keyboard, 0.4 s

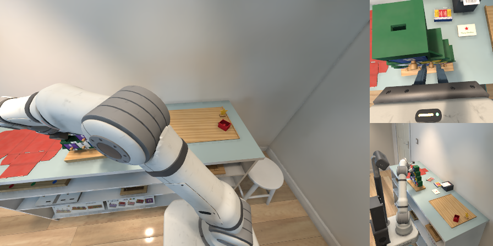R -442 393 353, -5 87 49, 99 -1 11, 24. Base. Camera 584, 0 69 72, 100 0 0

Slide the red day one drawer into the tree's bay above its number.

> d5 r2 s13 e1
